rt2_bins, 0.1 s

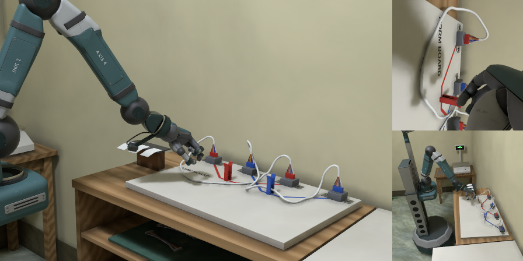R 488 -299 86, 14 -71 -70, 98 19 0, 11, tips 17 28 107, 18 65 108, 6 43 74. Base. Camera -618 -1063 505, 80 56 -24, 58 -82 2

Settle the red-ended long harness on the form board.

0 131 125 119 128 128 128 227 128 128 128 128 128 128 128 128 128 128 128 128
